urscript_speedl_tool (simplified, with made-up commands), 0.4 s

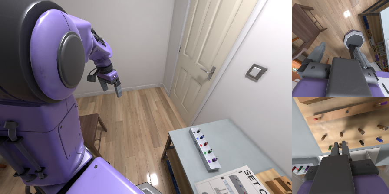R 648 627 -38, 1 100 1, 21 1 -98, 13. L -185 338 412, 0 100 0, 86 0 -51, 94. Base. Camera 760, 0 68 74, 100 0 0

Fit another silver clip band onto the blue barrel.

right: speedl(in_tool([-0.076, -0.185, -0.056, -0.01, -0.02, 0.05]), a=5)
right: rq_move(255)
left: speedl(in_tool([0.000, 0.000, 0.000, 0.00, 0.00, 0.00]), a=5)
left: rq_move(0)
set_base([0.000, 0.000, 0.000])
